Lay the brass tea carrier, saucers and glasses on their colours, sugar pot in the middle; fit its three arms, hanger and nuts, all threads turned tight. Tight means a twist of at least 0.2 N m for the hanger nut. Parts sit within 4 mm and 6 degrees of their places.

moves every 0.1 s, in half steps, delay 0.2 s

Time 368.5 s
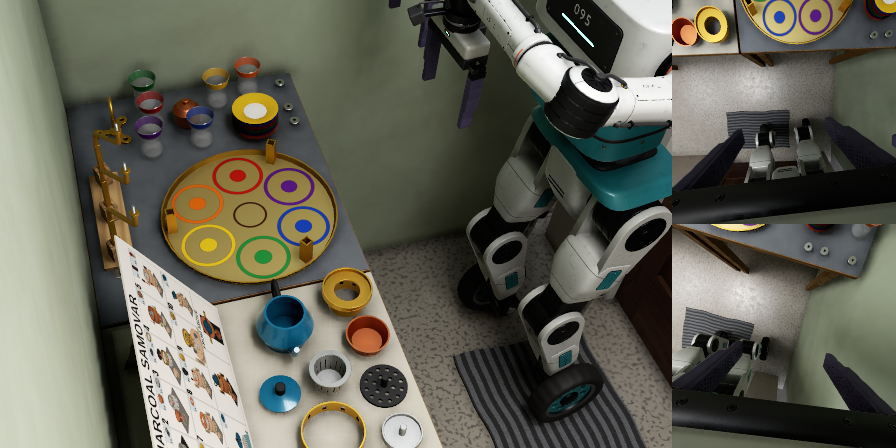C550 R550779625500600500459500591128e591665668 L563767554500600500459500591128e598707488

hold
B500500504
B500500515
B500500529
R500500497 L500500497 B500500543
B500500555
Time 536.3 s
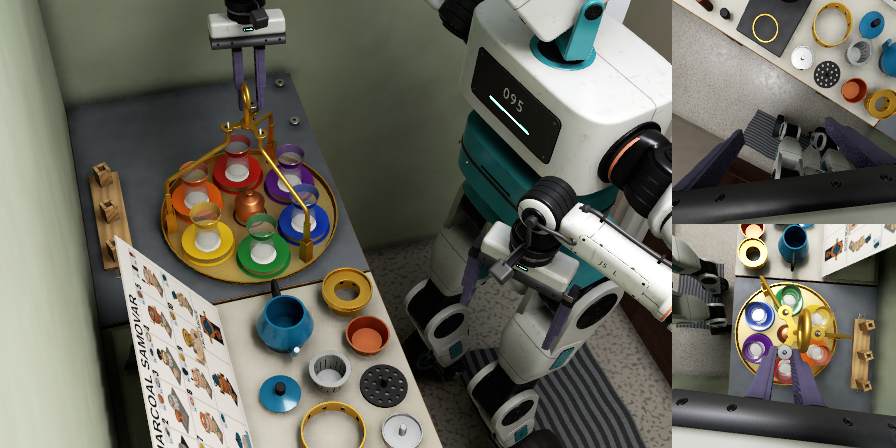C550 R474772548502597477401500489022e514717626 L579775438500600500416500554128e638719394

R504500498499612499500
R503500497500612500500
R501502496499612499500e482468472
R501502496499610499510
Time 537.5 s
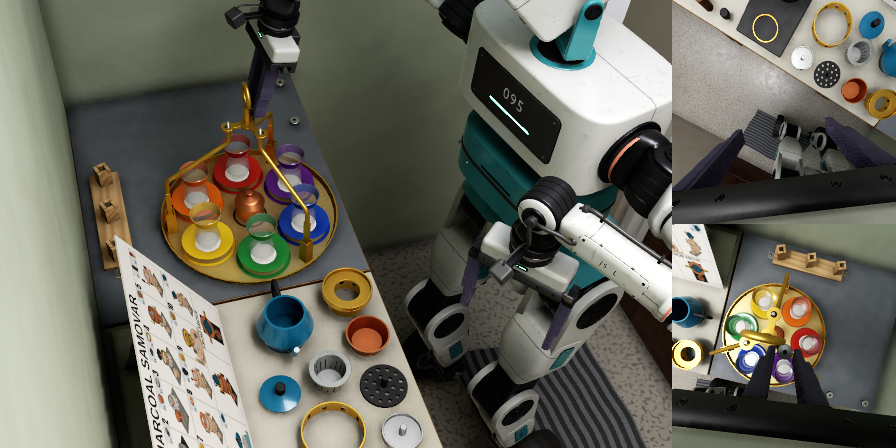C550 R475772548480597489451500587028e514715625 L579775438500600500416500554128e638719394

R496500502500388500500
R496502502500386500500
R494500500500382503500
R494498497500382503500e472476460
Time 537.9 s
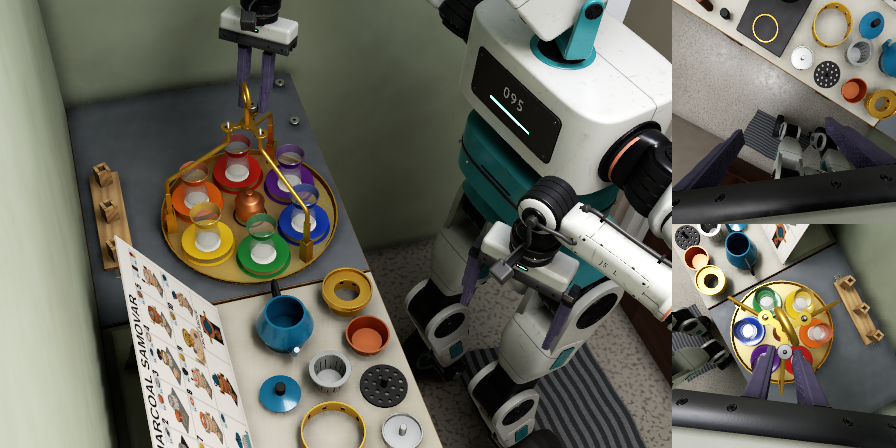C550 R474772548496597477402501522028e515718627 L579775438500600500416500554128e638719394

R497500497500404500472
R497500500500446500500
R501500501499502501500
R503500503500564503500
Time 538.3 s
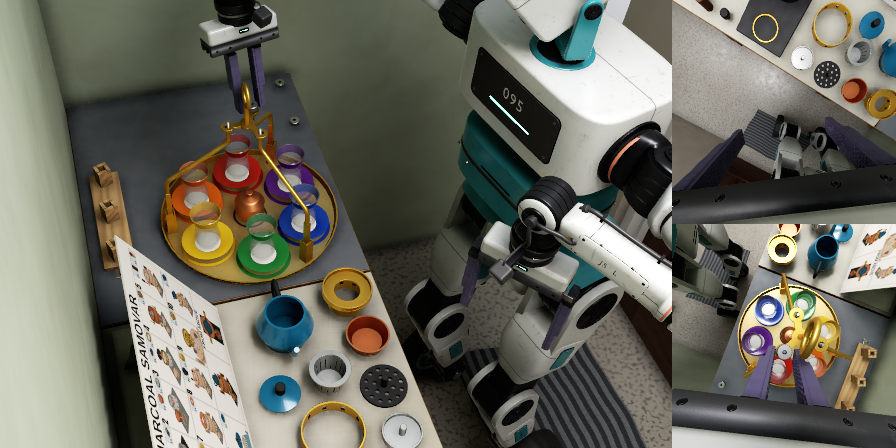C550 R473772548514597481417501444028e509714620 L579775438500600500416500554128e638719394

R503500503501602501500
R504500501500616500500
R504500498500616500500e522508526
R504500498500614500500
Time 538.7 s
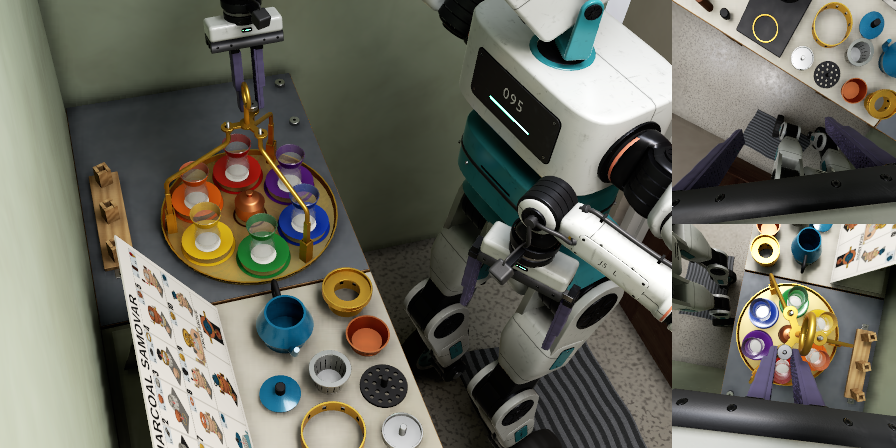C550 R473772548506597478403500475021e512717624 L579775438500600500416500554128e638719394

R504500498500612500500
R503500497499612499500
R503500497499612499500e487474479
R504500496499612499500
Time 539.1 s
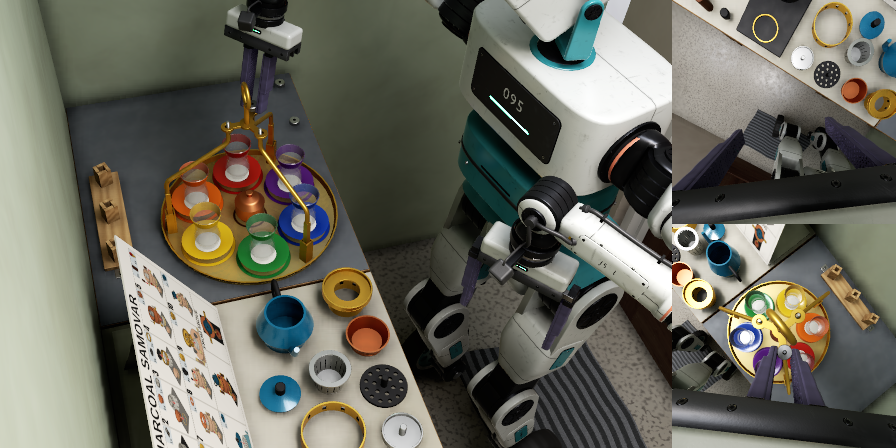C550 R474772548486597481418499557021e516718628 L579775438500600500416500554128e638719394

R501500496500602500510
R501500496500564500506
R500500500499516499500
R500500503499456499500e515510522
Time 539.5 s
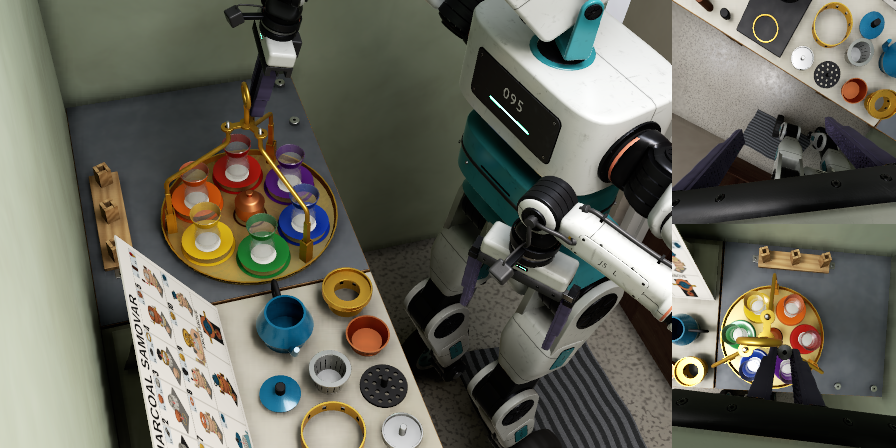C550 R475772547477597497485499599021e511712621 L579775438500600500416500554128e638719394

R499500504499410499500
R499500504500392500500
R497500503500390500500
R496500502500388500500
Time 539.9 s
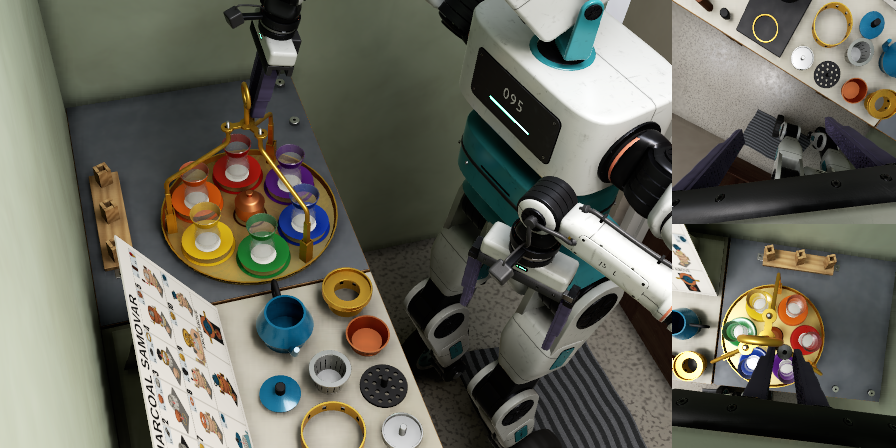C550 R475772548479597491462500593027e513714624 L579775438500600500416500555128e638719394

R496500502500388500500e501502501
R496500502500386500500
R494498500499384501500
R496500499499384501500
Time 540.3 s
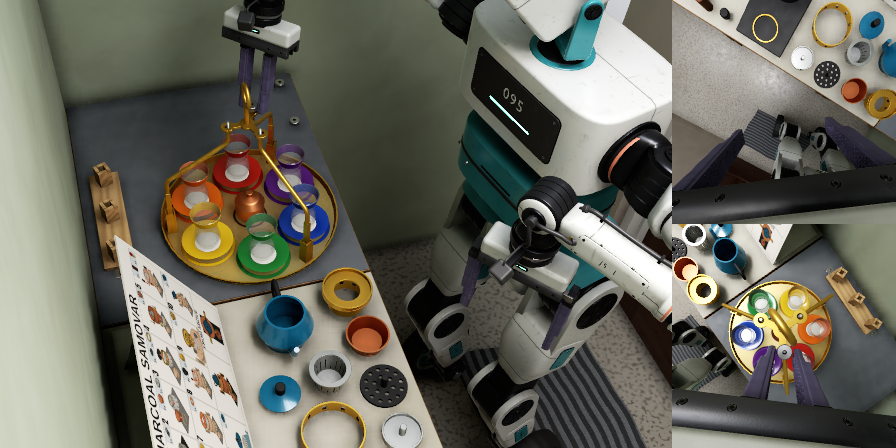C550 R474772548493597478406501534027e515718628 L579775438500600500416500554128e638719394

R496500499500386503472e471478458
R497500500501418501500
R500500500500466500500
R501502501499528501500
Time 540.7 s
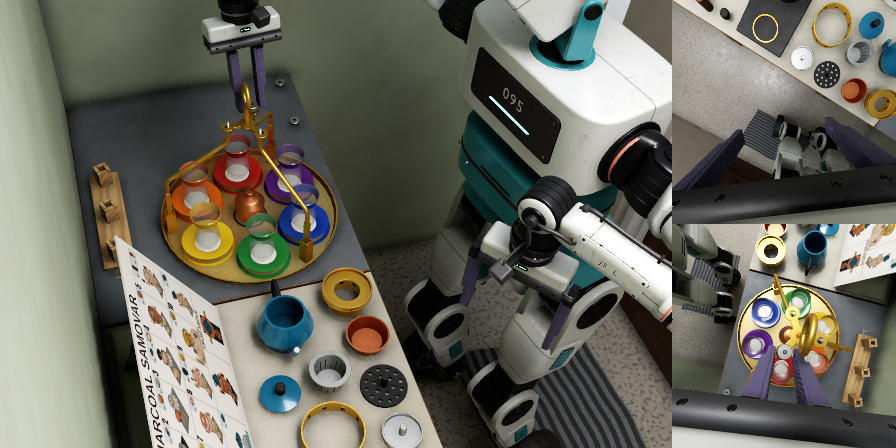C550 R473772548512597480413500451027e510715621 L579775438500600500416500554128e638719394

R503500503500582503500
R504500501501610501500
R504502501500618500500
R504502498499616499500e519504521
